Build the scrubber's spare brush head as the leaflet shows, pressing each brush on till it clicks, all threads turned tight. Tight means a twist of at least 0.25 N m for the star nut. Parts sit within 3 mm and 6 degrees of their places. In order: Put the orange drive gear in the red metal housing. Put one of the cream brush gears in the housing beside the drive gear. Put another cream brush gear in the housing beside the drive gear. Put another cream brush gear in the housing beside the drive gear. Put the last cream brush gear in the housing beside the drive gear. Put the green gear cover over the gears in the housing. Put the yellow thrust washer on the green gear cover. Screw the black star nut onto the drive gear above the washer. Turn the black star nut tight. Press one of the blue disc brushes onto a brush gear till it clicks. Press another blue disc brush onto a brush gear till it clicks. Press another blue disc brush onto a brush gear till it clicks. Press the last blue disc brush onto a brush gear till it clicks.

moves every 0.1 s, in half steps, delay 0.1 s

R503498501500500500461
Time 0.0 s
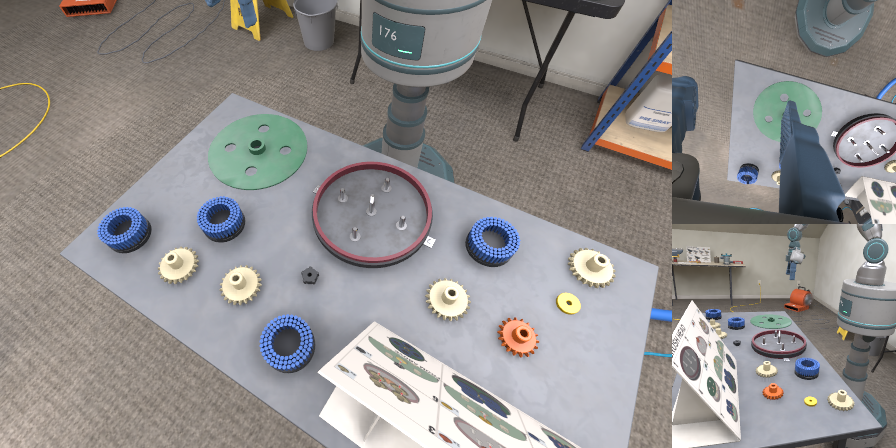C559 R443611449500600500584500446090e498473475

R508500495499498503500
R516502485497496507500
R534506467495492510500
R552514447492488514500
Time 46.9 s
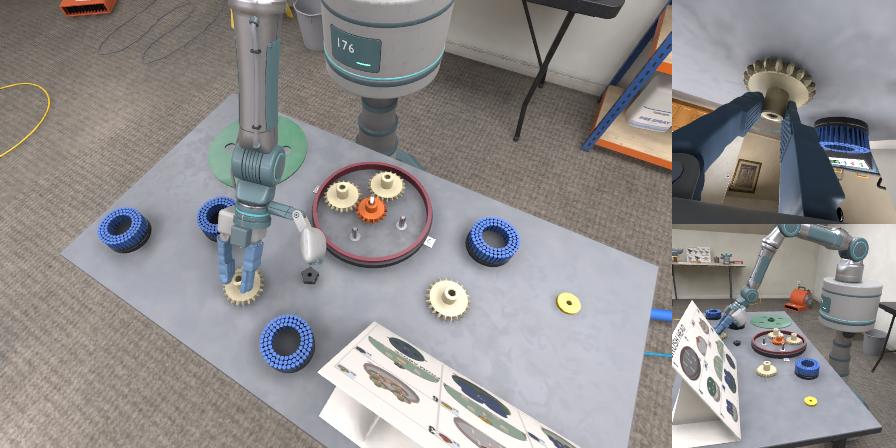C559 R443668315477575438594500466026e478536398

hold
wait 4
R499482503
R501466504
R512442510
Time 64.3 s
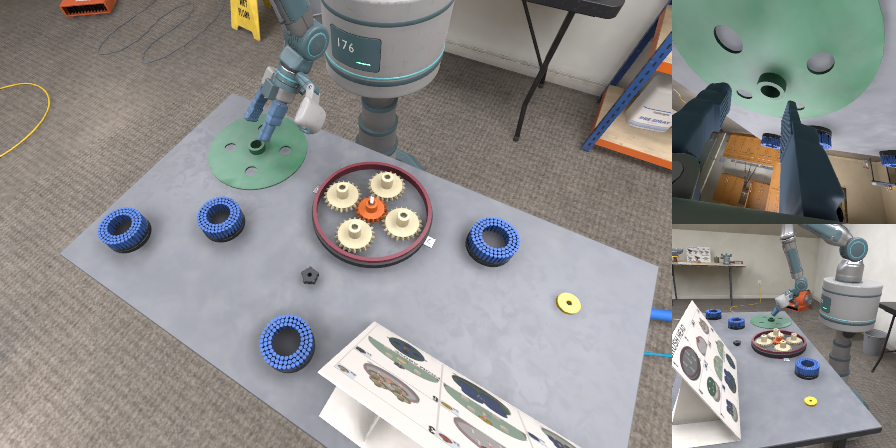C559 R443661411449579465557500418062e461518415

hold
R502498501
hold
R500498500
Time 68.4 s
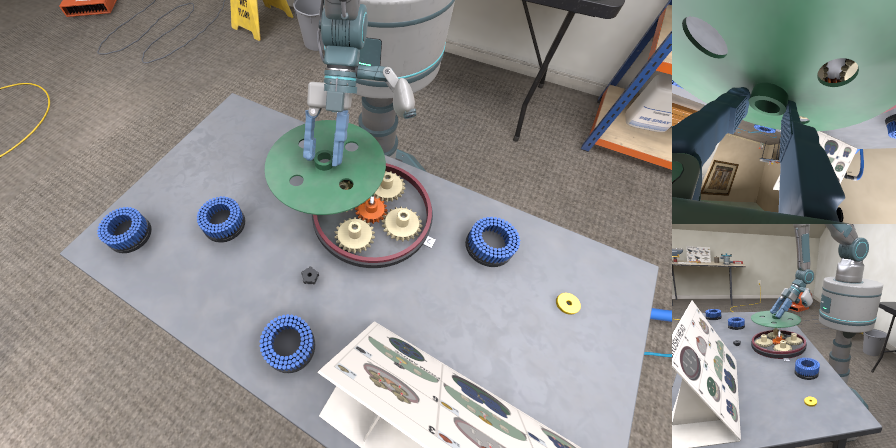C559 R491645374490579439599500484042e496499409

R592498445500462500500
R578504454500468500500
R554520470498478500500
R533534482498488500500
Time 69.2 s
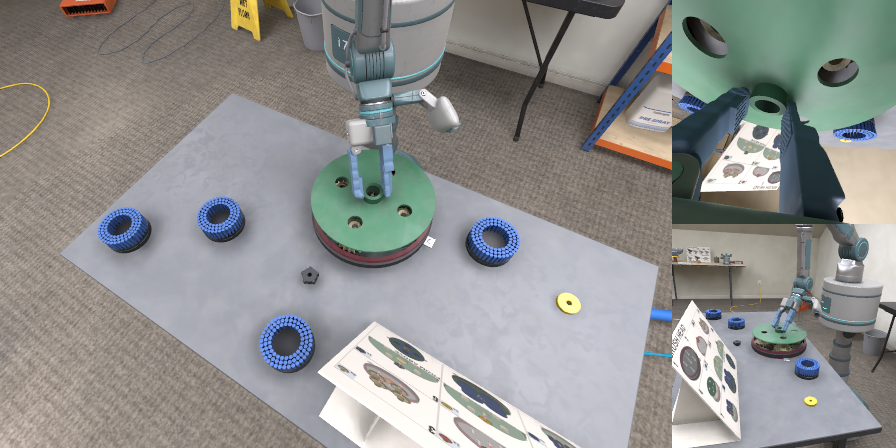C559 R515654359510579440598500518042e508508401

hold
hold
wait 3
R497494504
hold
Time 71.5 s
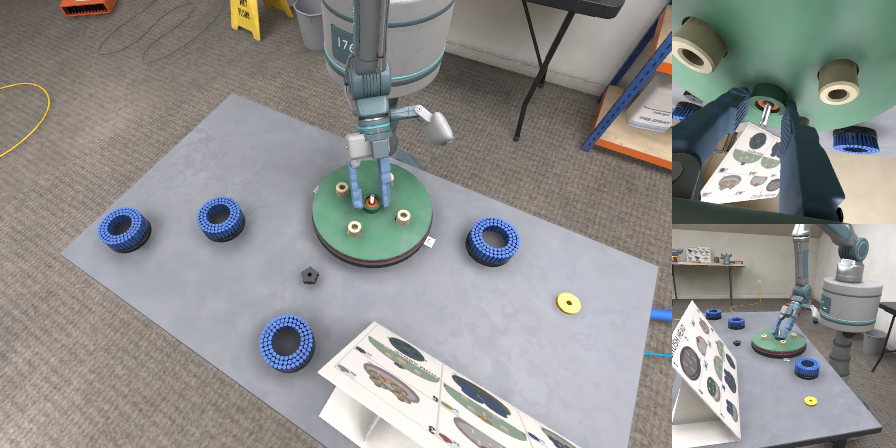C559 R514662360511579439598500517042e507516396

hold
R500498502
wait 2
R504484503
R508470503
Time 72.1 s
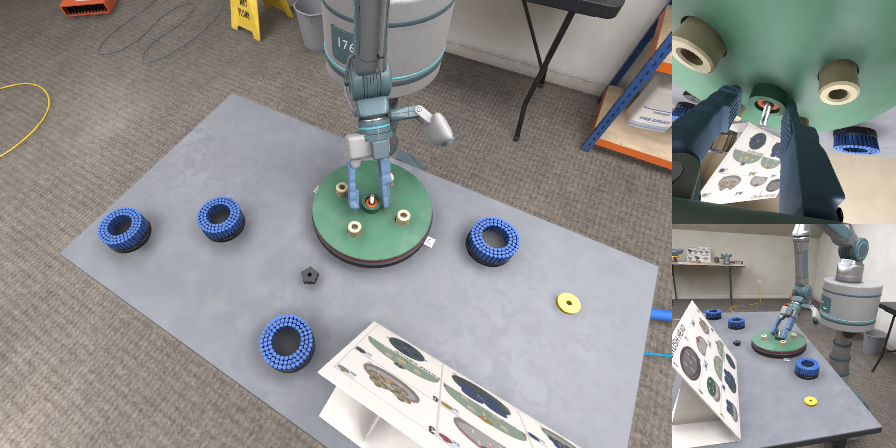C559 R515662360511579439598500517051e508515397

R510456502
R515450496500502498503
R538456482498504498500
R566470466498508498500
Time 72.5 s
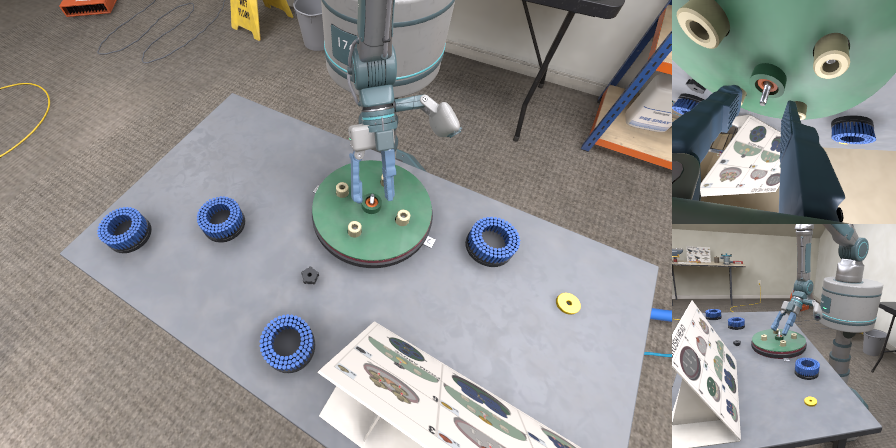C559 R517653359511579439599499516054e513507401

R588484454498512498500
R597492451500514496500
R597496451498514496500
R597498451498516496500
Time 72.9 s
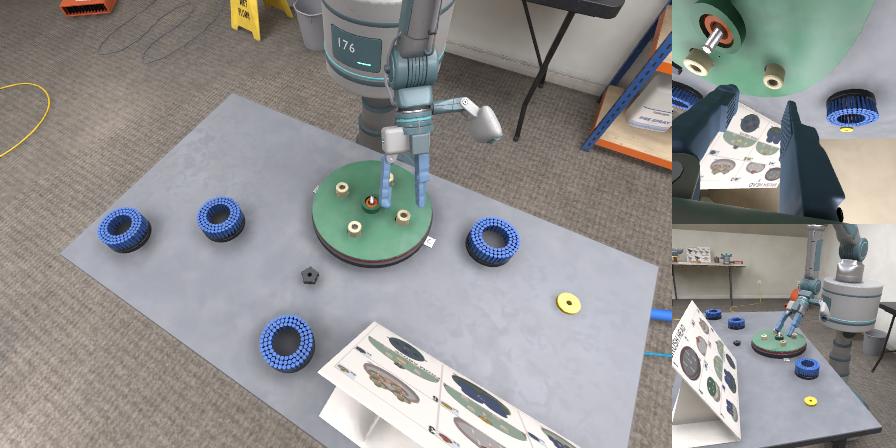C559 R536651349507578438600497508054e532506402

R597502451498518496500
R599504451498516496500
R599506452498512496500
R597508452498508496500
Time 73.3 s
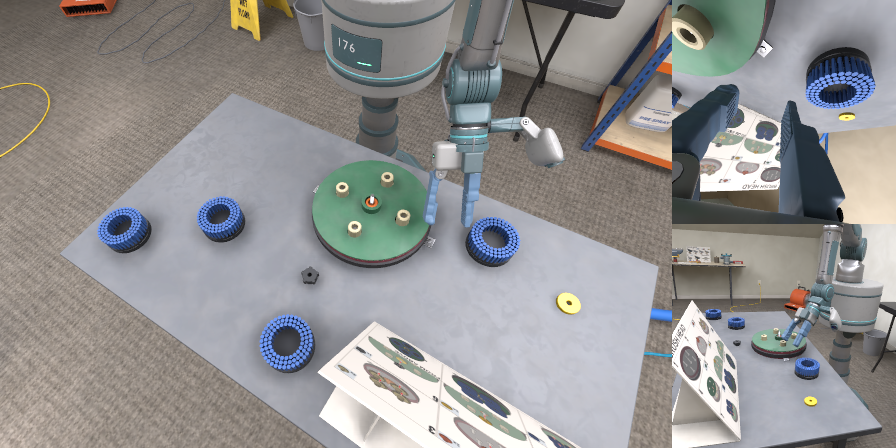C559 R556652337501578437600495495054e550511403

R596510451497500496500
R597514453499494496500
R597514452499490496500
R599514450497490494500
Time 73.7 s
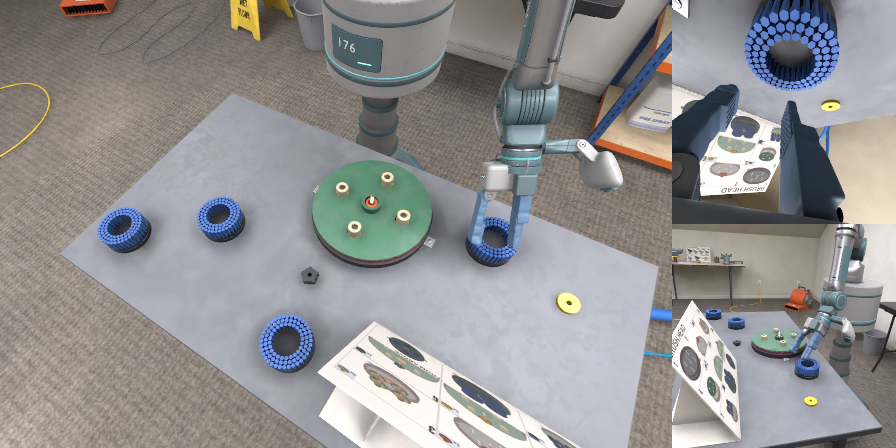C559 R577656327502577437600493495054e560520403

R597516451497490494500
R596518453497492496500
R588516455497492496500
R580516459499492496500
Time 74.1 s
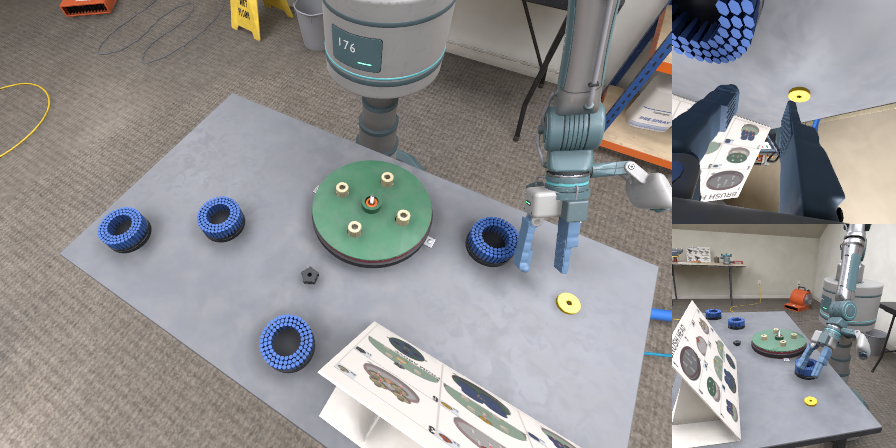C559 R597660316508576436600490501054e568532403

R558510469
R536504482
R513500494498498498500
hold
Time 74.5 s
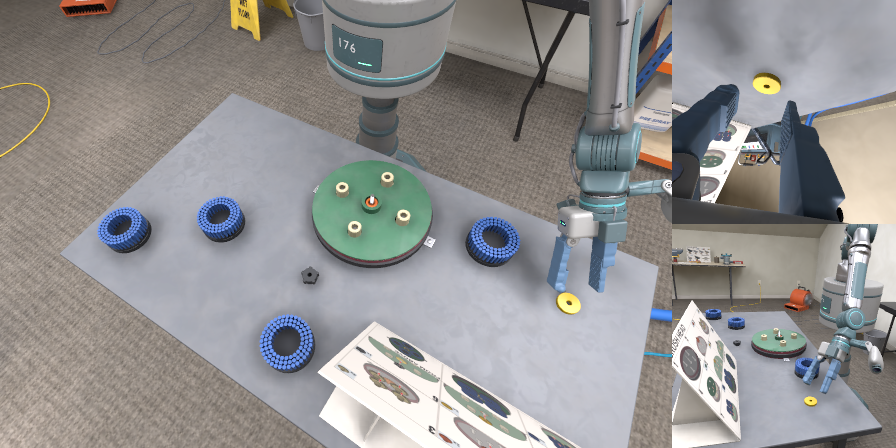C559 R608663310510577437599489503054e571538403

hold
R498496502
R498496502
hold
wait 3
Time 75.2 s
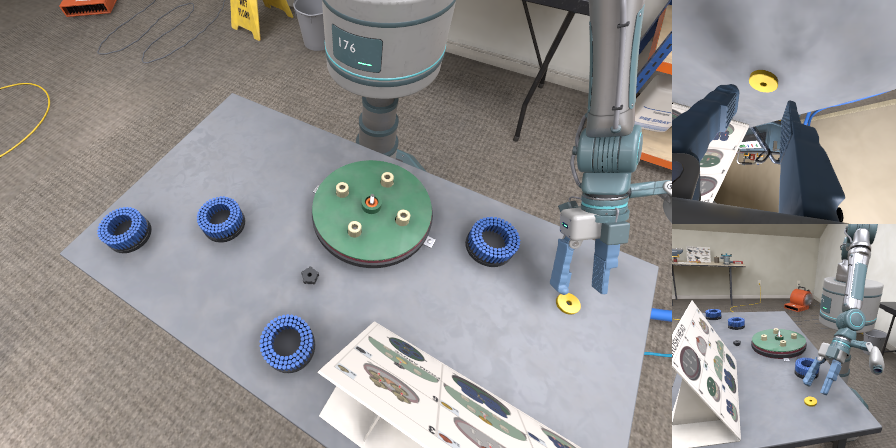C559 R609663310511576436599489504054e571539402

R497498505
hold
R497496505
hold
hold
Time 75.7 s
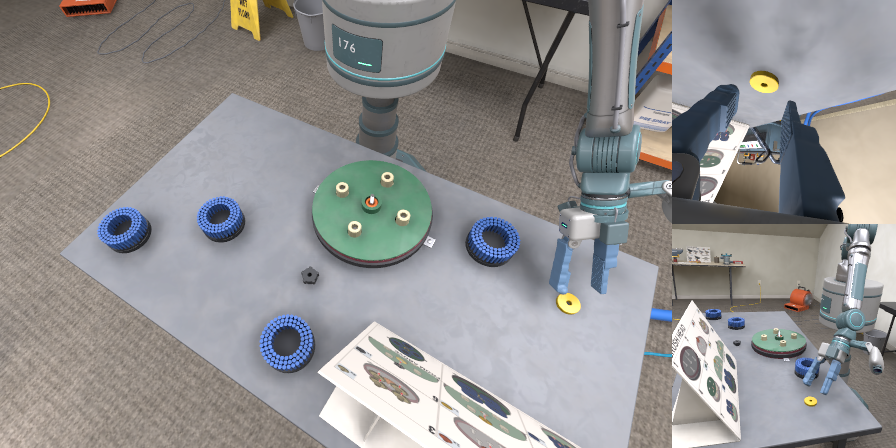C559 R608663310511576436599489504054e571539402

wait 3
R496504499
R493514491
R489528483
R489534480
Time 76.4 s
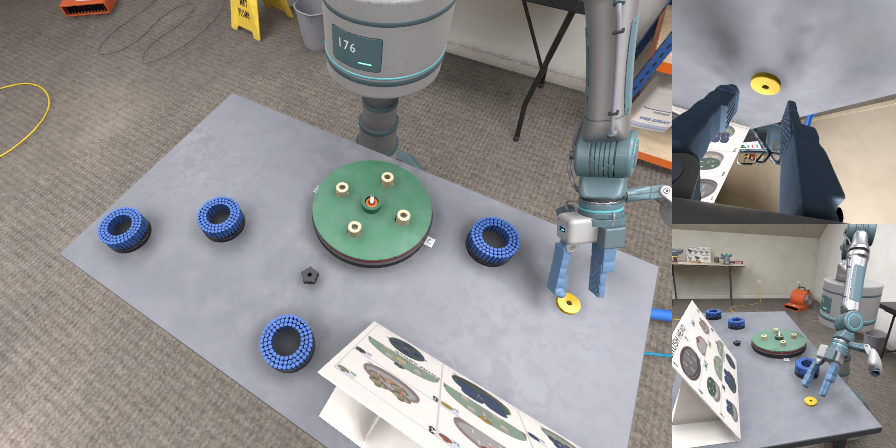C559 R607667308511576436599489504054e570543401

R493530483
R496520490
R500508498
hold
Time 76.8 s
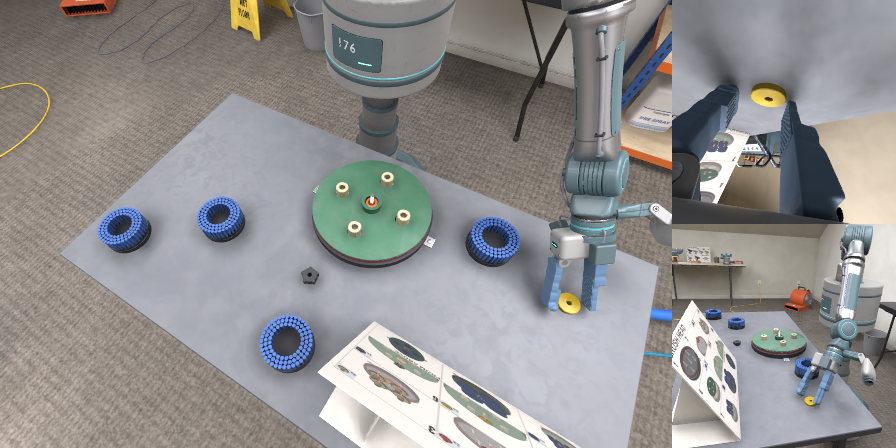C559 R607672304511576436599489504054e570549400

hold
R497498505500500500460
R497496505500500500460
R499496504500500500460
R499496504498500500460
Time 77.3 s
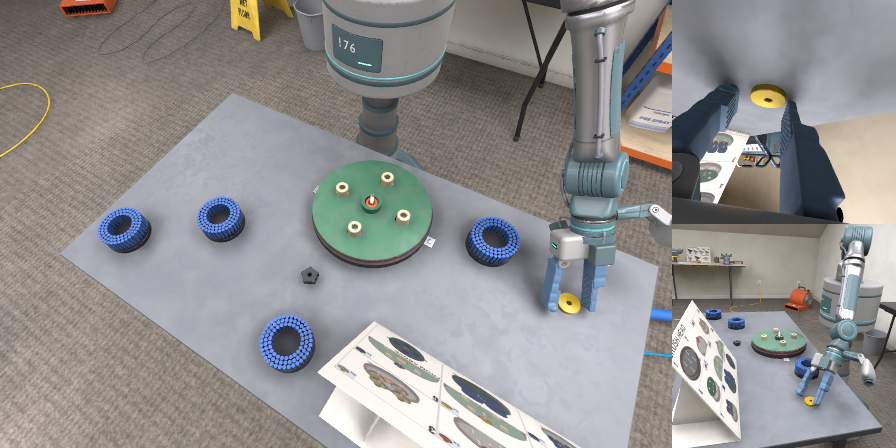C559 R607672304511576436599489504043e570549400

R499498504498500500490
R499496504500500500490
R499498504500500500490
hold
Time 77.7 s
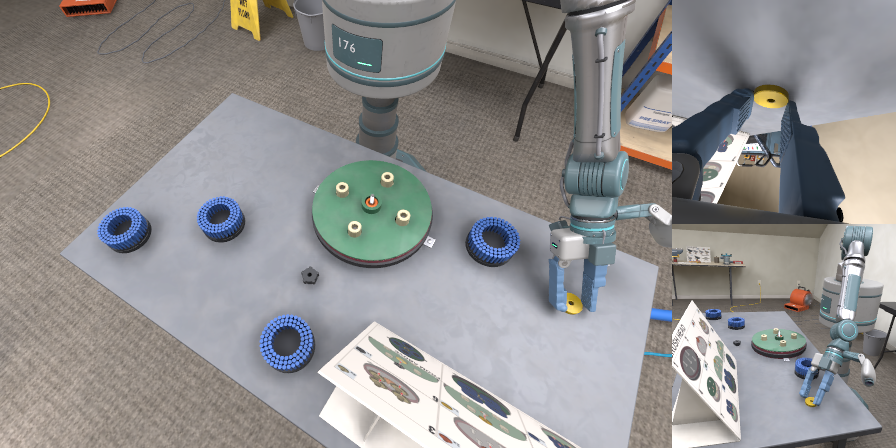C559 R607672304511576436599489504038e570549400

hold
hold
hold
R497484505
R493470507
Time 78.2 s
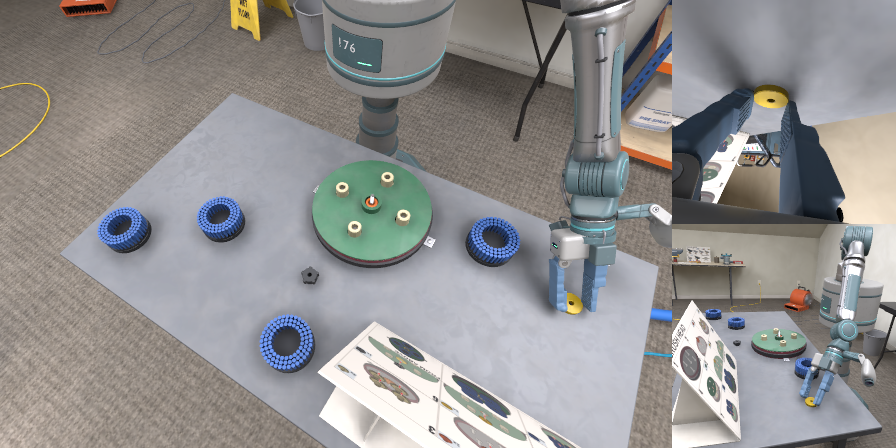C559 R607672305511576436599489504038e570549400

R478452514500502500500
R458444527500504500500
R433448539500506500500
R413460549500510500500
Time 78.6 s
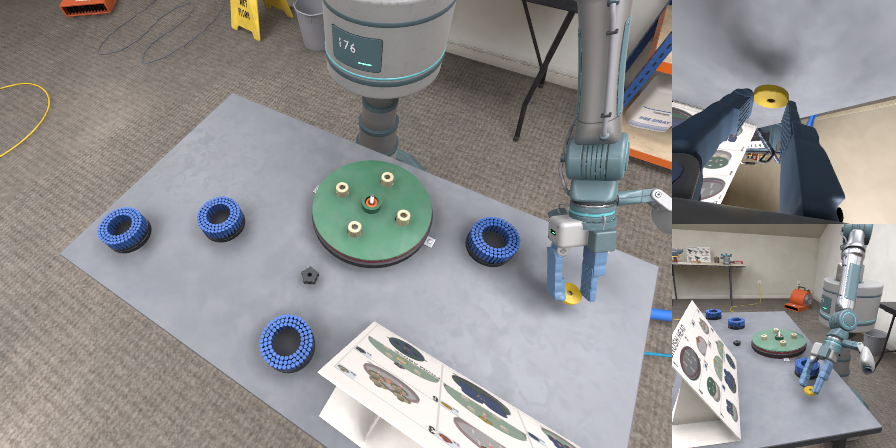C559 R599661309510576435599489502038e566535401

R404470554502510500500
R403474557502512500500
R404474556500512502500
R404474555500512502500
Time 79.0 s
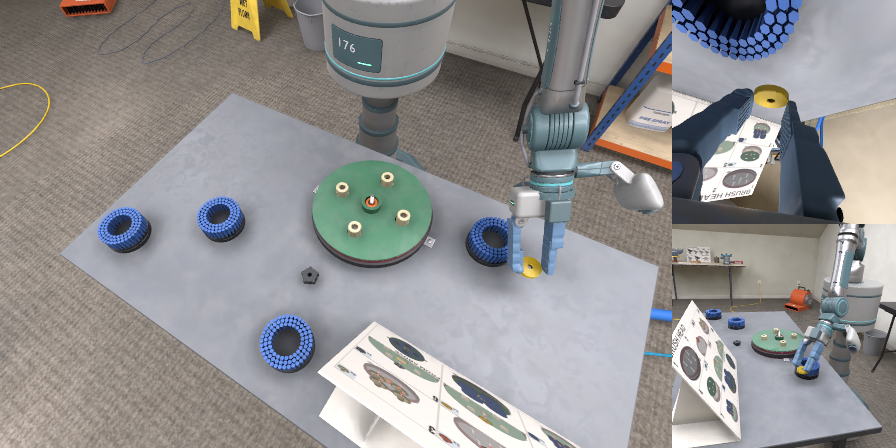C559 R580656320506576435599488494038e559521402

R404474553501514502500
R403474553501514502500
R404476555
R405478555
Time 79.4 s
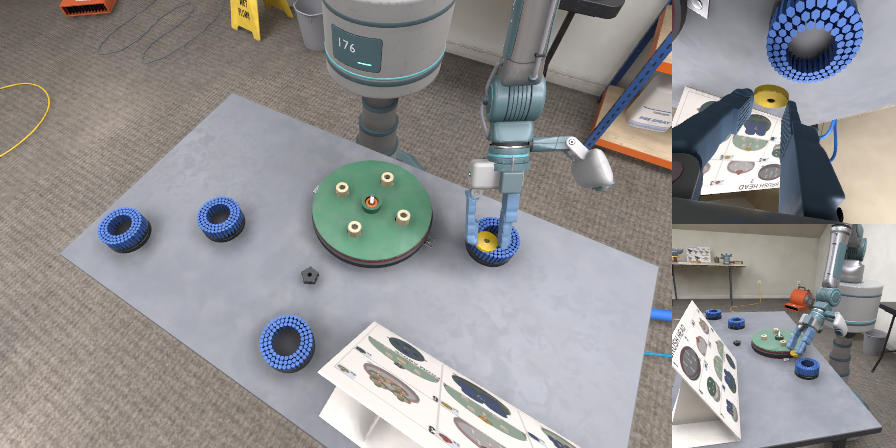C559 R560650331501576435598488487038e550511403

R404480554
R404482554500500500500
R406486553500498500500
R406488553
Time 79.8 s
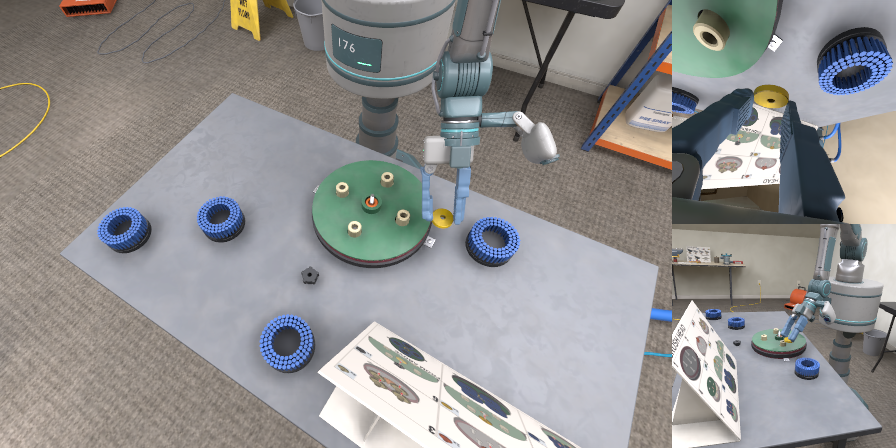C559 R541647342501576435599488488038e536505404

R406490553
R406492554501500502500
R412494552
R422496546
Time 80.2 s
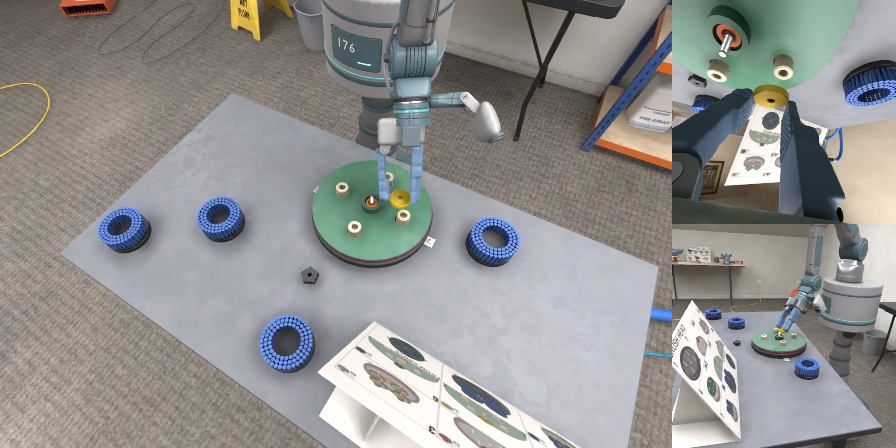C559 R522646353502576435599488489038e521501404

R443500533
R465500522500502500500
R483500512
hold
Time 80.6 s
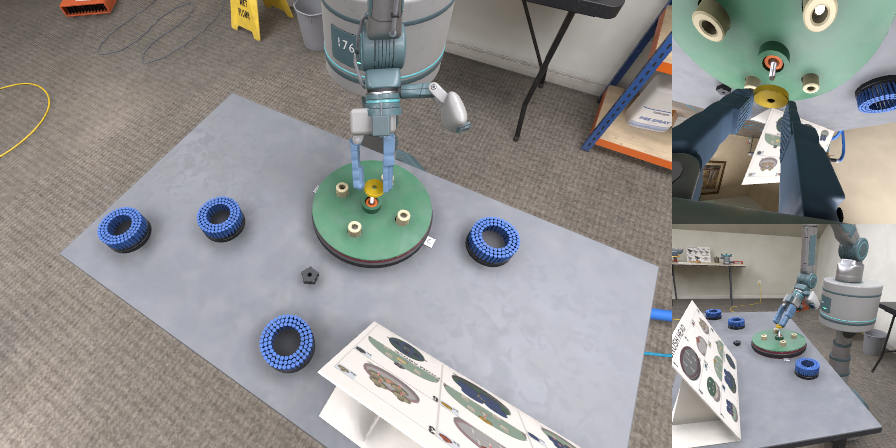C559 R513646358501576435599488488038e513501404

hold
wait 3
R503496501
hold
hold
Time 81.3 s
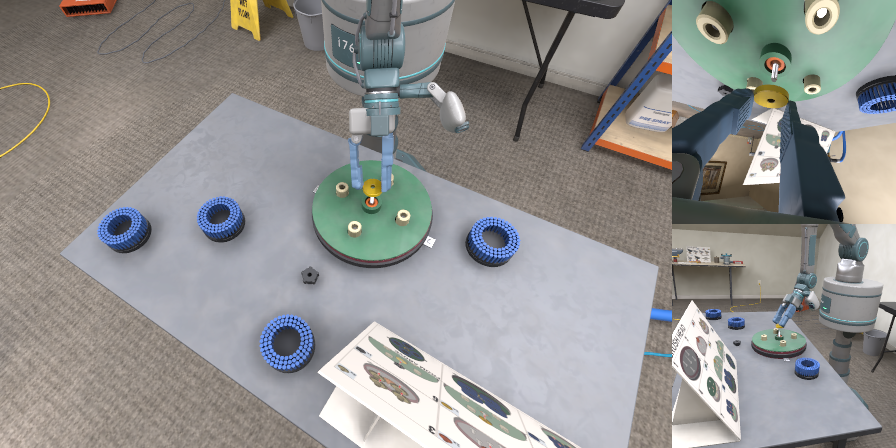C559 R513646358501576435599488488038e513501404

hold
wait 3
R499506503497500499500
R497516503
R497526503497500499500
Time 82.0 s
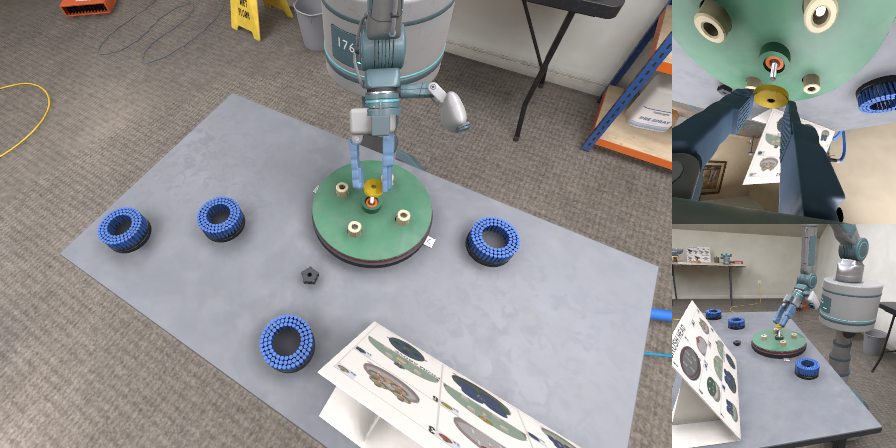C559 R513647358502576435599488488038e513504403

R499530503
R499534503
R499532503
R499526503
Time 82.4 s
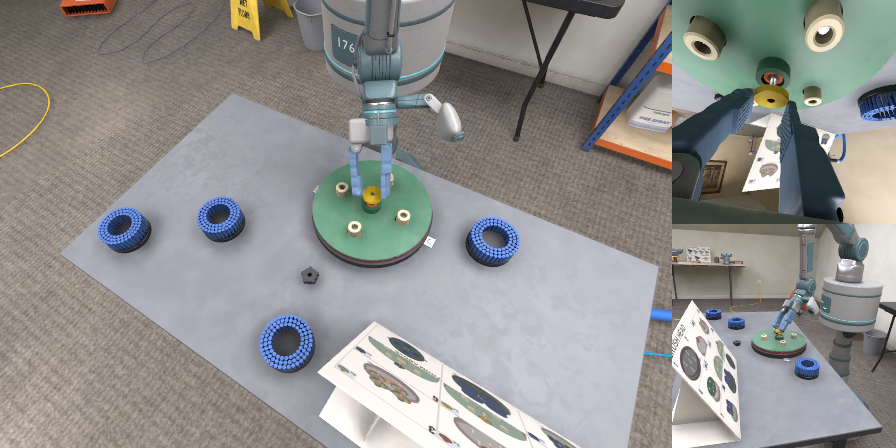C559 R513654358502575434598487488038e512511398

R499516503
R499508503
hold
hold
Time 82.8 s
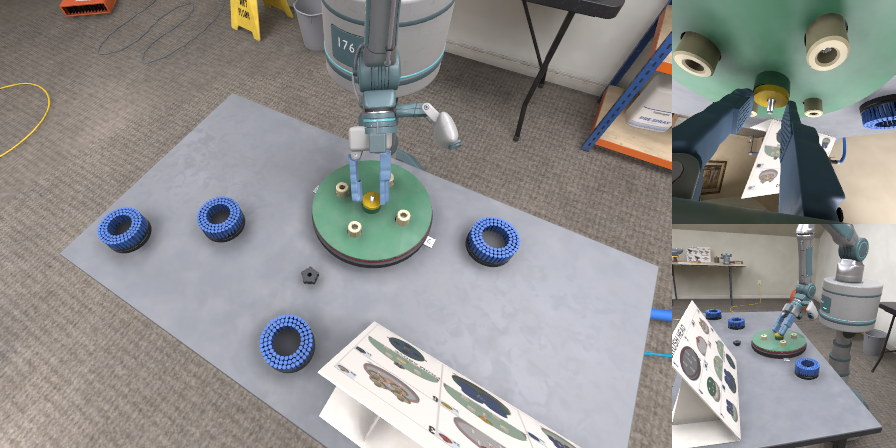C559 R513657358502575434598487488038e512514397

R501500502500500500511
hold
hold
hold
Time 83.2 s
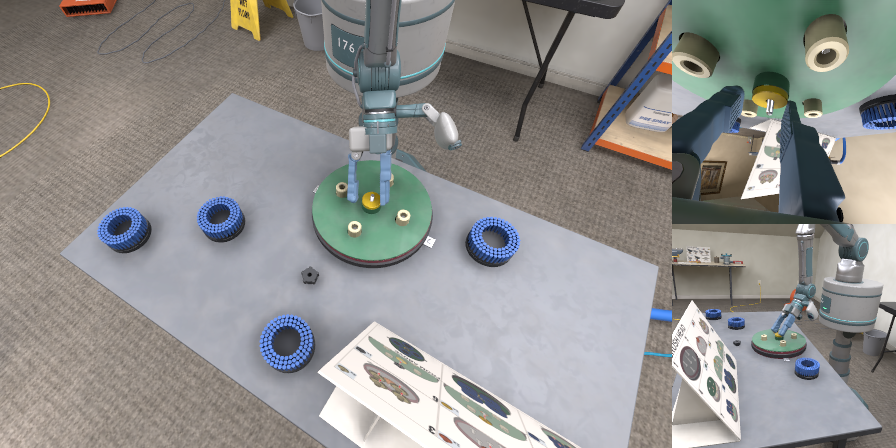C559 R513658358502575434598487488049e512514397

hold
hold
R503484501
R504472501
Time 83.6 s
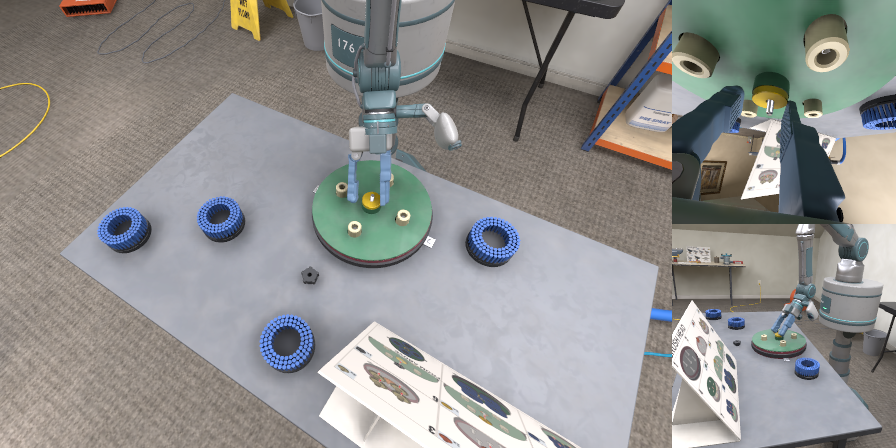C559 R513657358502575434598487488049e512513397

R499460498500494506500
R490456495503488514506
R474462485508478527500
R464476477516470535500
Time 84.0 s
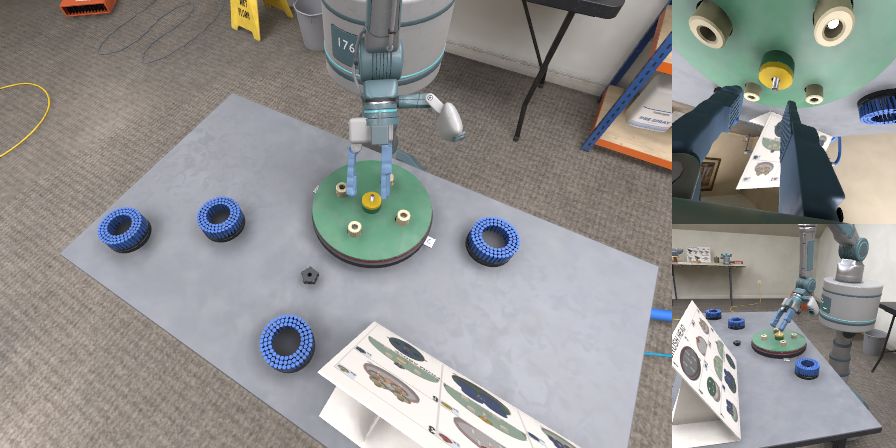C559 R511649356500577436600498497055e512504402

R456490471521462541500
R453498469524456543500
R455504469526450541500
R458506472527446537500
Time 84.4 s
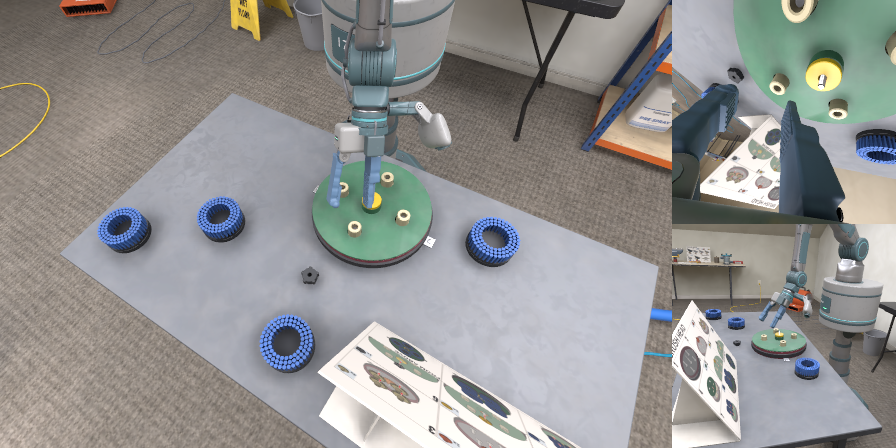C559 R503649350494585447594522525055e510501405

R458510473526442533500
R459512474524440531500
R458514473526438528500
R460514473528438524500
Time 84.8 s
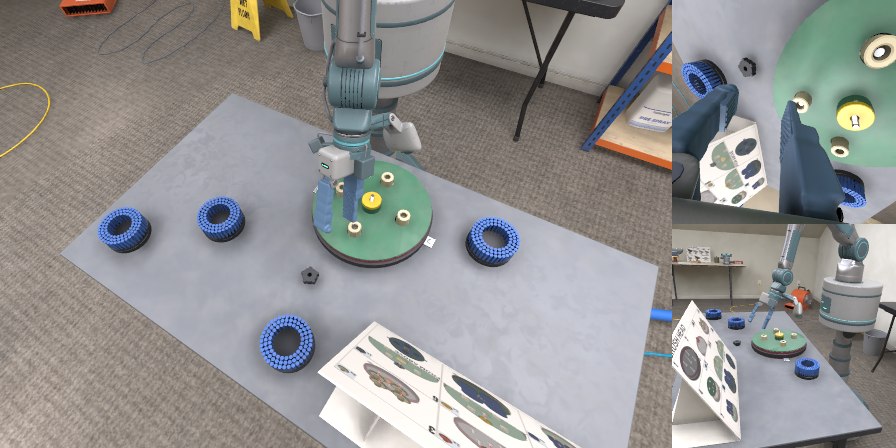C559 R494652343494592461567533566055e506503404

R461516474526440520500
R460514475523442516500
R460514476522438514500
R459516475522434513500
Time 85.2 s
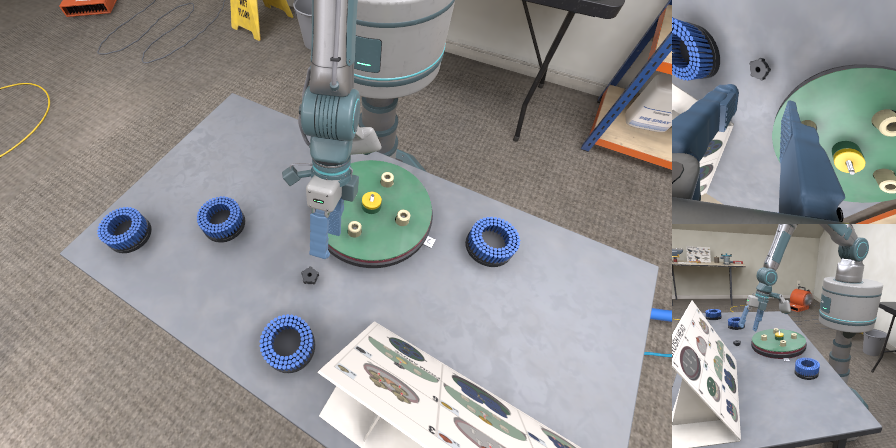C559 R485656337495597478521522595055e500512400

R460518473521434509500
R461518473522434507500
R462516475520436504500
R465514479518442501500
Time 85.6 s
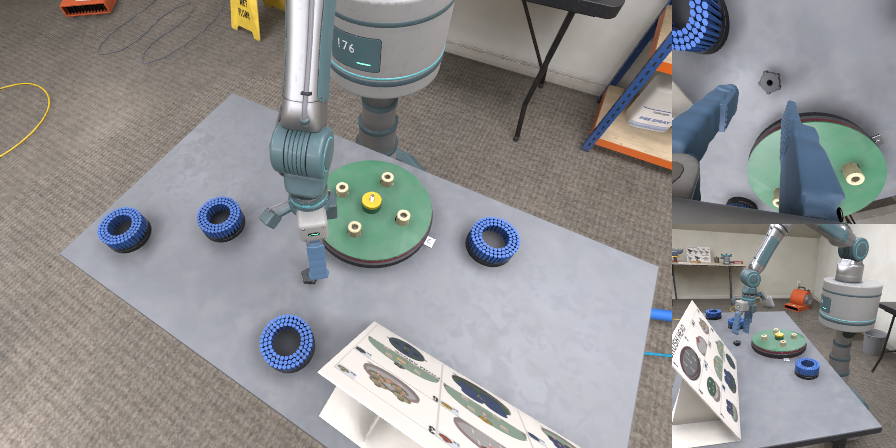C559 R478660331498600491478508597055e496520397

R476510484513456500500
R485506489507470499500
R491500496503486499500
R496498503500496500500
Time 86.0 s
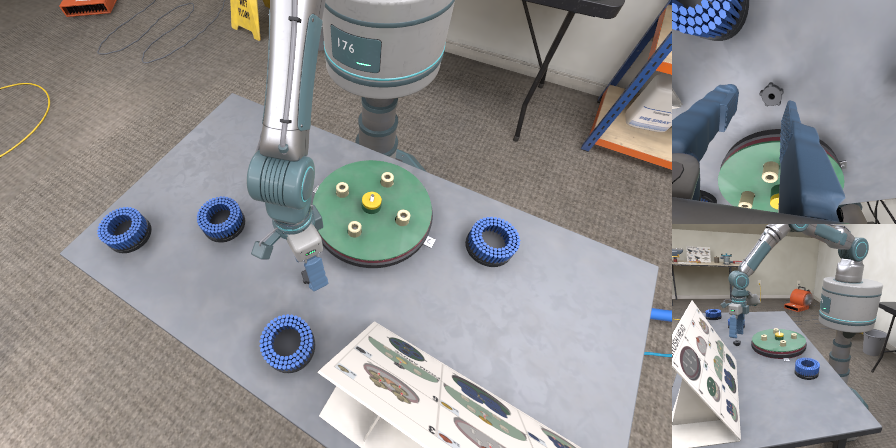C559 R473663328500600500450500587055e493531394

hold
hold
hold
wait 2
R497508501500498500500
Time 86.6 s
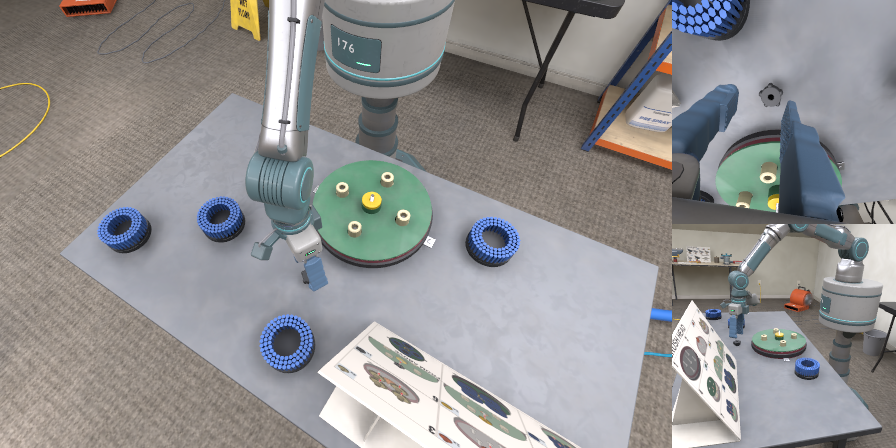C559 R473663328500600500450500587055e493531394

R497520501
R497536501500496500500
R497544501
R497540501
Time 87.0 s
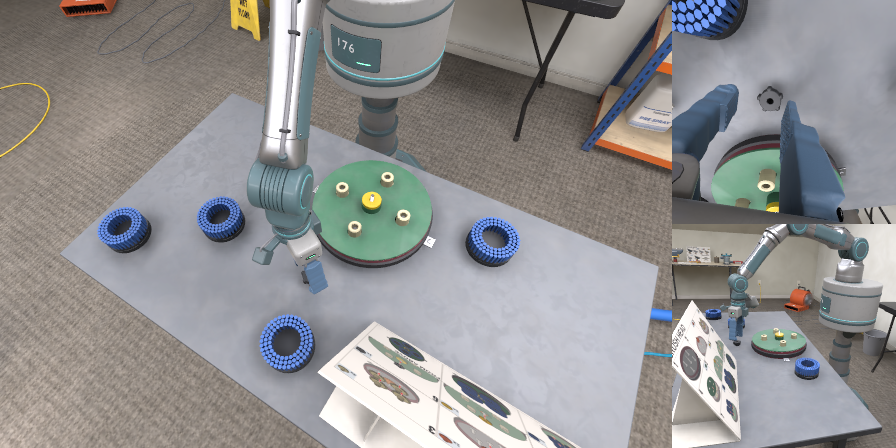C559 R473668327500600500448500586055e492537392

R499526502
R499510502
hold
hold
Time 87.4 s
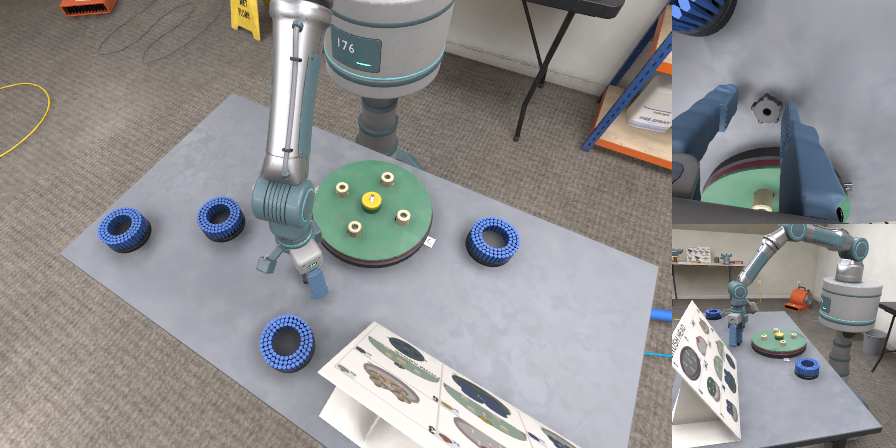C559 R473674327500600500448500586055e492541391

R501498503500498500460
R501498503500498500460
R501496503500500500460
R499496502500500500460
R499496502500500500464
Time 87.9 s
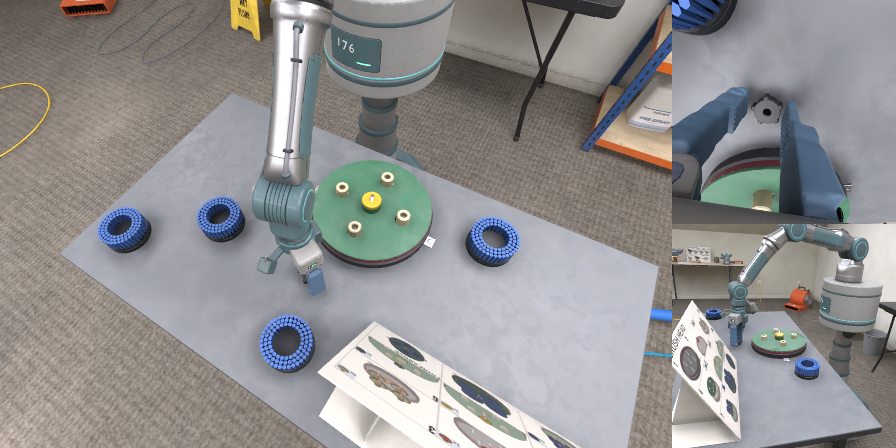C559 R473674327500600500448500585035e492541391

hold
hold
hold
R501484506
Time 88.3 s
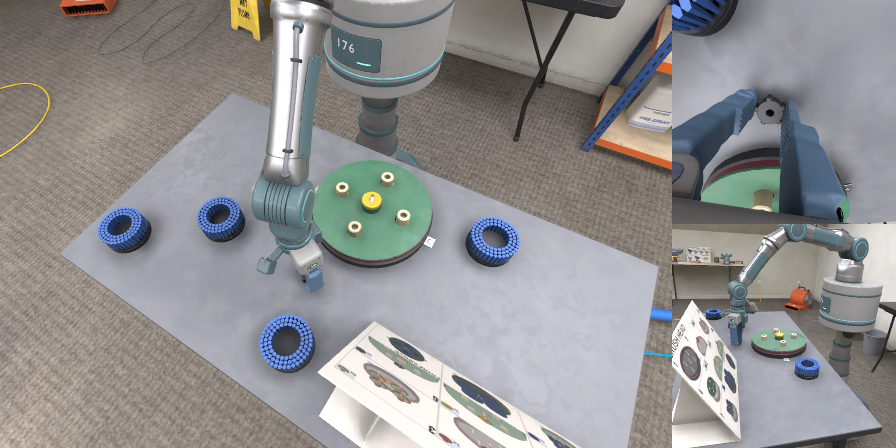C559 R473674327500600500448500585035e492541391

R504468509
R517448522498498499500
R533436542500496500500
R549434561500494500500
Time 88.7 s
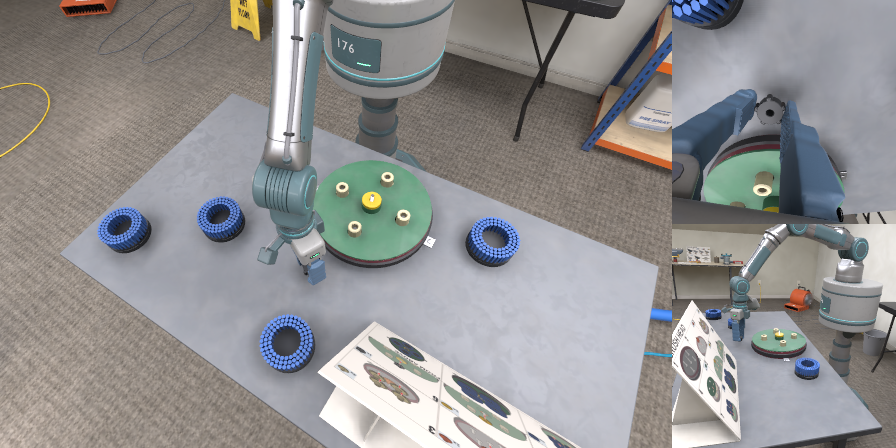C559 R476665331500600499446500584035e494529394

R560442574500492500500
R564448578503486499500
R564452580503478499500
R566458582503458500500
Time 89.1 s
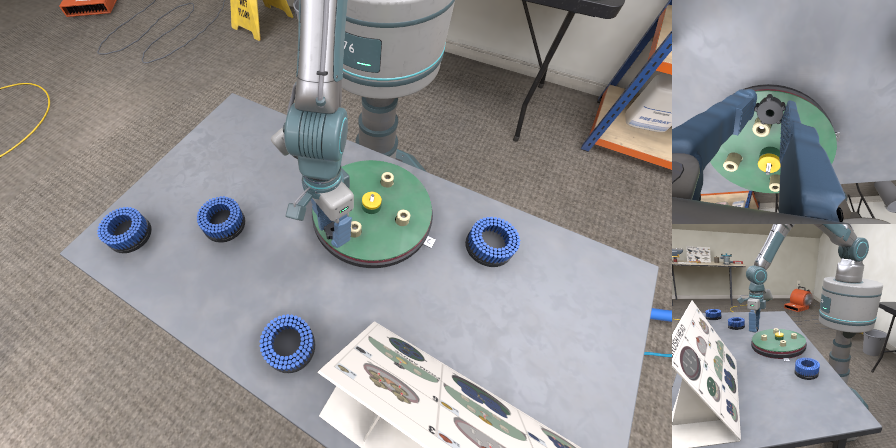C559 R489654346499600499438500579035e501510401

R568466585503440500500
R567476580501434499500
R560486573502438499500
R543492556502454499500
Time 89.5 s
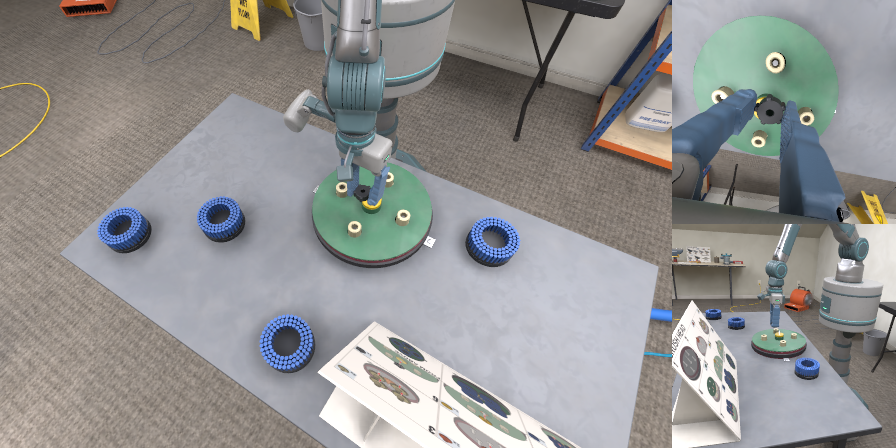C559 R503648363500600499410500544035e509499407

R527496536502472499500
R511498517500488500500
R505498507500496500500
R501498502
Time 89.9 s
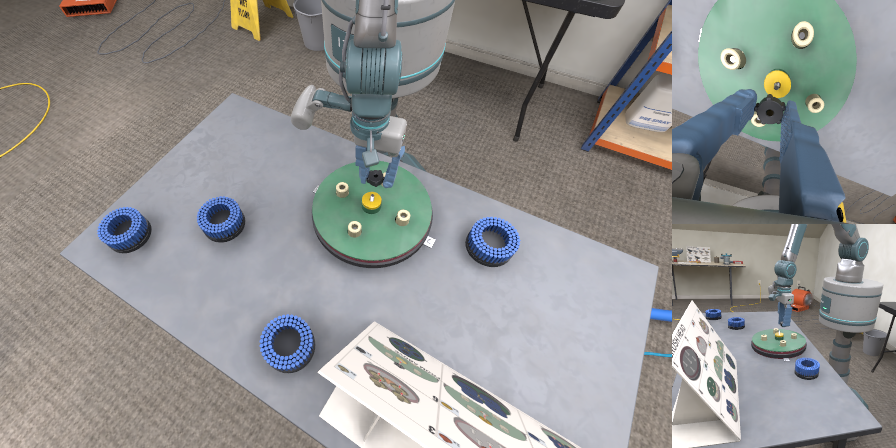C559 R507648367500600500405500532035e511497408

hold
hold
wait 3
R496500493
R492504484499500503500
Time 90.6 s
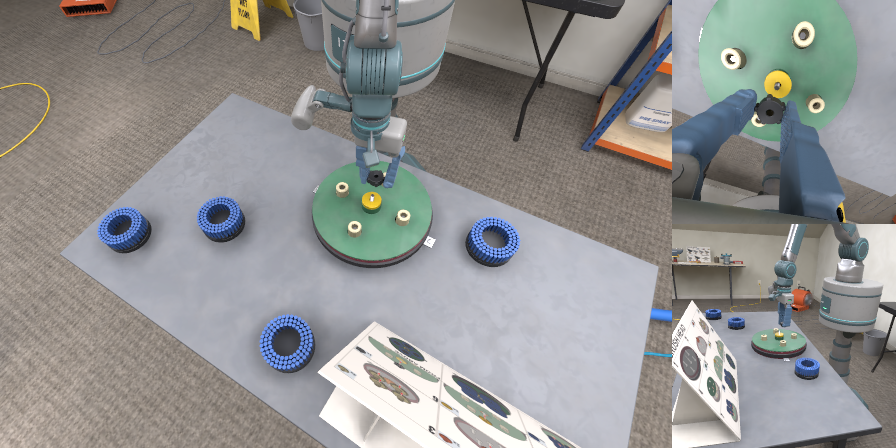C559 R506649367500600500405500532035e511497407

R491512480
R492518482
R495524491498500501500
R497524497
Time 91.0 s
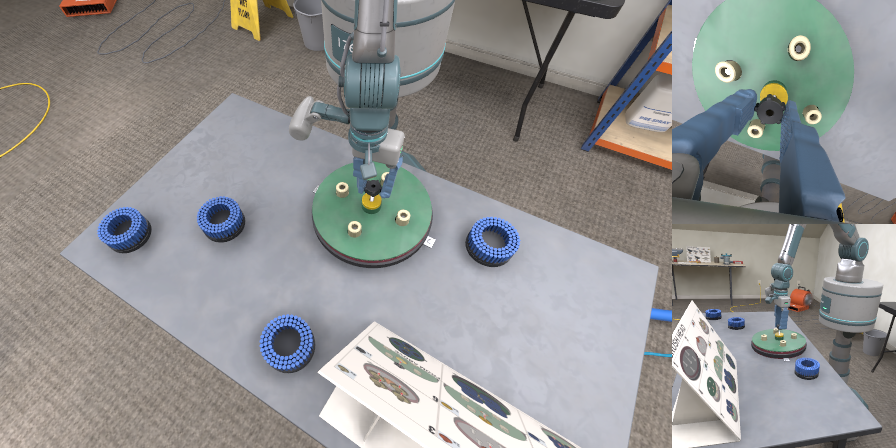C559 R505653362499600500405499532035e511502404

R501522502
R501514502
hold
R499500503
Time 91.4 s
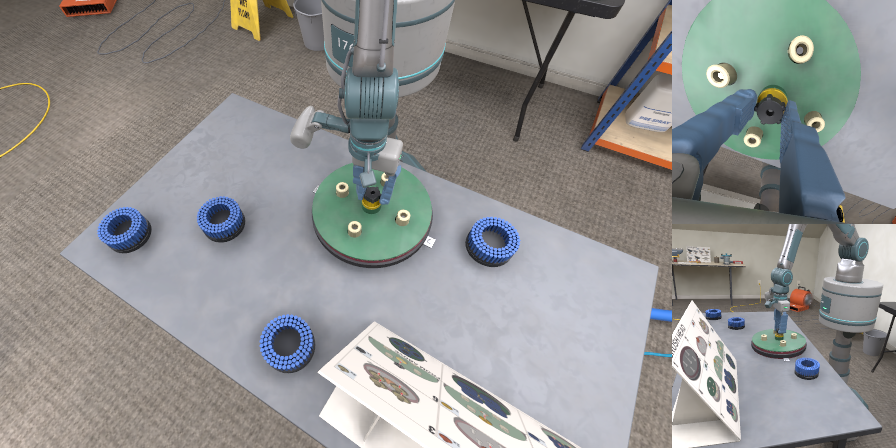C559 R505656362498600499405499532035e511505402

hold
hold
R503500508499546498500
R507500514499592496500
R511500515500614496500
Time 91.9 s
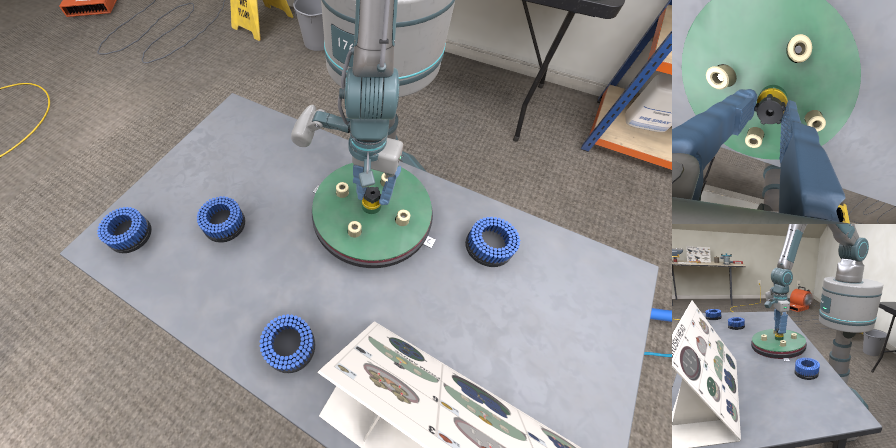C559 R505656363498600500414499552035e511504402

R514500512499614496500
R516500509497614495500
R517500507496614495500
R518500502497616497500
